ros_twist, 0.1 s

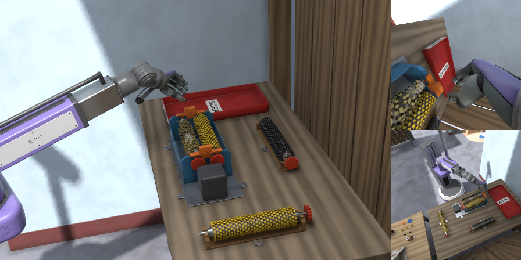R 785 3 182, 64 -27 -72, 38 92 0, 26, tips 15 27 122, 21 68 123, 4 68 123, -12 69 120, -28 70 107. Base. Camera -60 -1506 1042, 44 75 -50, 83 -55 -8

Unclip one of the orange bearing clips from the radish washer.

twist: {linear: {x: -0.001, y: 0.004, z: -0.031}, angular: {x: 0.00, y: 0.00, z: 0.00}}
gripper: {position: 0.026}
thumb: {thumb_x: 0.000, thumb_y: 0.000, thumb_z: 0.000}
index: {index_x: 0.000, index_y: 0.000, index_z: 0.000}
middle: {middle_x: 0.000, middle_y: 0.000, middle_z: 0.000}
ring: {ring_x: 0.000, ring_y: 0.000, ring_z: 0.000}
little: {little_x: 0.000, little_y: 0.000, little_z: 0.000}
cmd_vel: {linear: {x: 0.000, y: 0.000}, angular: {z: 0.00}}
